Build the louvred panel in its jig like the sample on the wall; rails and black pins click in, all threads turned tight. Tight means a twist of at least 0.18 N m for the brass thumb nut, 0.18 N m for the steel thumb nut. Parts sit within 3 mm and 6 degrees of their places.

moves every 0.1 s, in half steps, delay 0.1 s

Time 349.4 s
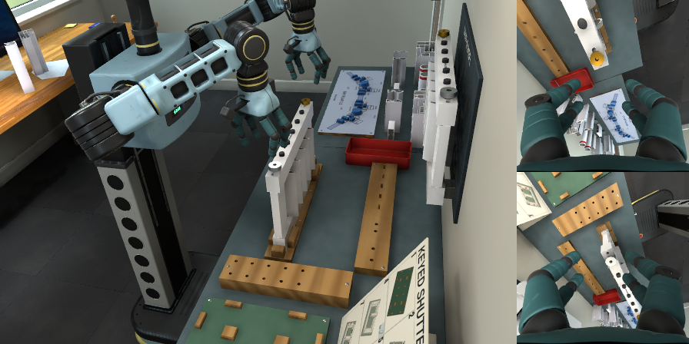C534 R491623462505600507425499566059t519462631i519538631m481538631r481462631e420592432 L523630568506600507422500563060t518538631i519462631m481462631r481537631e497595635

L505468552
L502484528
hold
hold
hold
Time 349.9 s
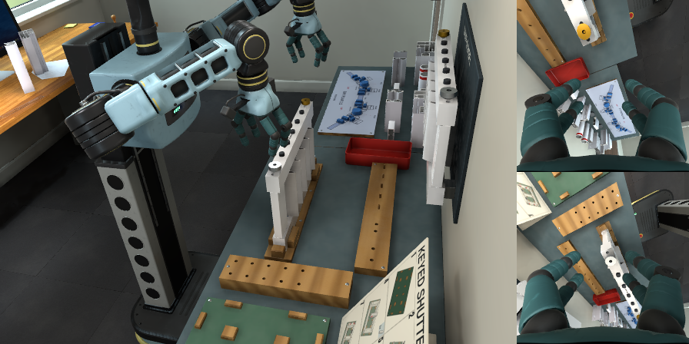C534 R491623463505600507425499566059t519462631i519538631m481538631r481462631e420591432 L524624578506600507422500563060t518538631i519462631m481462631r481537631e492592642

hold
hold
hold
hold
hold
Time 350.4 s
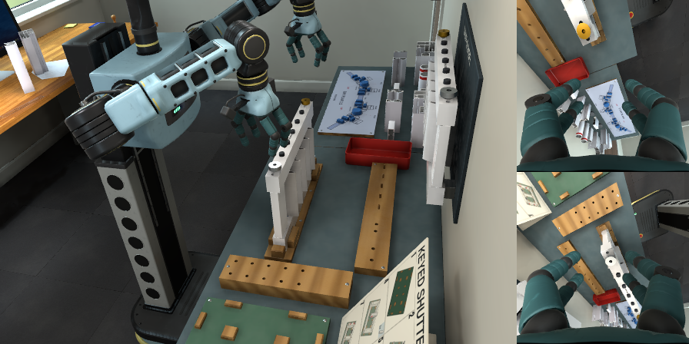C534 R491623463505600507425499566059t519462631i519538631m481538631r481462631e420591432 L524623579506600507422500563060t518538631i519462631m481462631r481537631e492592642

hold
hold
hold
hold
hold
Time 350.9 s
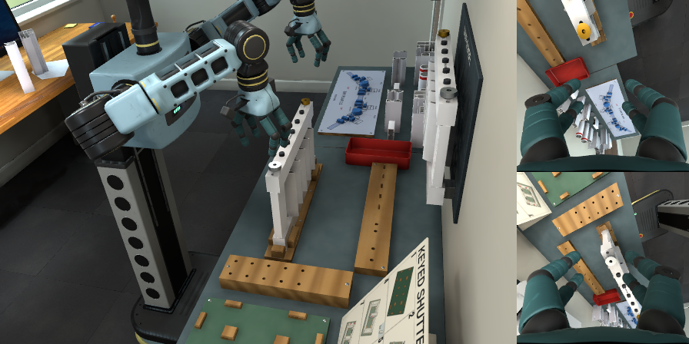C534 R491623463505600507425499566059t519462631i519538631m481538631r481462631e420591432 L524624579506600507422500563060t518538631i519462631m481462631r481537631e492592642

done
